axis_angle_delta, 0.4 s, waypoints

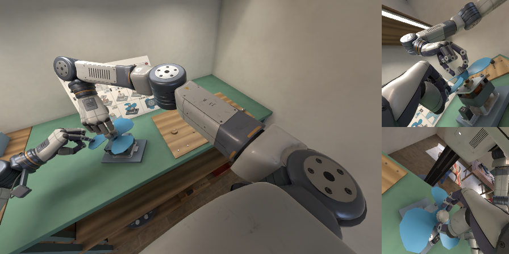R 554 4 146, 0 0 -100, -100 9 0, 36, tips 15 21 124, 24 72 125, 6 72 125, -10 41 66, -21 40 59. L 582 82 123, 15 -81 -57, -11 56 -82, 0, tips 21 -44 81, 18 -43 122, 6 -44 75, -10 -40 66, -22 -39 60. Base. Camera 114 -47 512, 55 -40 -73, -59 -81 0

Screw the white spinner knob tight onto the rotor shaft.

right position: 0.0 -0.1 -0.1; rotation: -0.60 -0.42 -0.68 0.1; gripper: 2.7; thumb: 0.0 0.5 0.0; index: 0.0 -0.3 0.1; middle: 0.0 -0.5 0.0; ring: 0.0 0.0 -0.1; little: 0.1 0.0 -0.1
left position: 0.0 -0.1 -0.1; thumb: 0.0 0.0 0.0; index: -0.2 0.0 0.0; middle: 0.0 0.0 0.1; ring: 0.0 0.0 0.0; little: 0.0 0.0 0.0
